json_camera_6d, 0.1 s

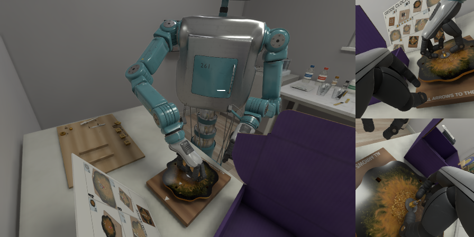R 39 195 564, -4 88 48, 71 37 -61, 18, tips 17 24 106, 17 71 107, 7 43 73. L 171 140 597, -38 86 35, 34 -22 92, 5, tips 15 -32 124, 16 -61 125, 6 -44 75. Base. Camera 1288, 5 -86 -50
{"right": {"position": [0.039, 0.195, 0.564], "rotation": [0.706, -0.311, 0.636, 0.707, 0.366, -0.605], "gripper": 0.018, "thumb": [0.017, 0.024, 0.106], "index": [0.017, 0.071, 0.107], "middle": [0.007, 0.043, 0.073]}, "left": {"position": [0.171, 0.140, 0.597], "rotation": [-0.859, -0.469, 0.206, 0.339, -0.217, 0.915], "gripper": 0.005, "thumb": [0.015, -0.032, 0.124], "index": [0.016, -0.061, 0.125], "middle": [0.006, -0.044, 0.075]}, "base": [0.000, 0.000, 0.000]}

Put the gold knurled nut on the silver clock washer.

{"right": {"position": [0.039, 0.186, 0.559], "rotation": [0.706, -0.311, 0.636, 0.707, 0.366, -0.605], "gripper": 0.018, "thumb": [0.017, 0.024, 0.106], "index": [0.017, 0.071, 0.107], "middle": [0.007, 0.044, 0.073]}, "left": {"position": [0.171, 0.140, 0.597], "rotation": [-0.859, -0.469, 0.206, 0.339, -0.218, 0.915], "gripper": 0.005, "thumb": [0.015, -0.032, 0.124], "index": [0.015, -0.062, 0.125], "middle": [0.006, -0.044, 0.075]}, "base": [0.000, 0.000, 0.000]}
